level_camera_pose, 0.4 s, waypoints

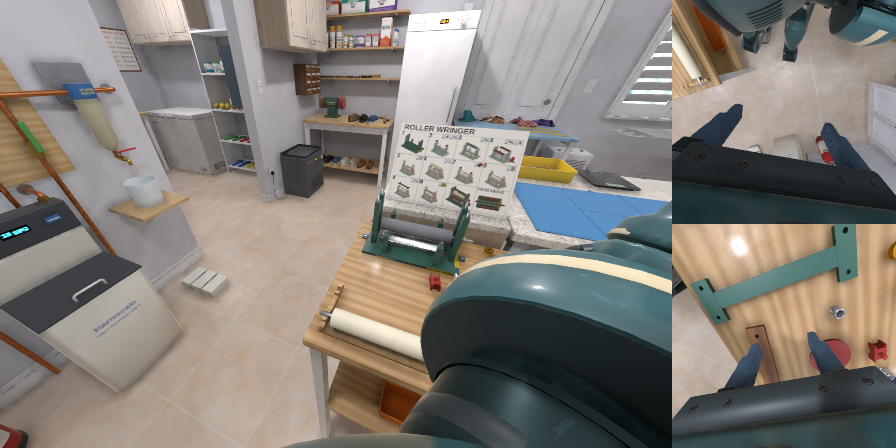R 452 403 228, 1 100 -1, 46 1 89, 64. L -241 92 15, 0 100 0, -78 0 -62, 110. Base. Head -39 34. Camera 510, 0 57 82, 100 0 0
R613601307501600499546501589064 L440523254500600500422500438110 B500500500 E500500

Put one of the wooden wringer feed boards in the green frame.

R626602281501600499549501587064
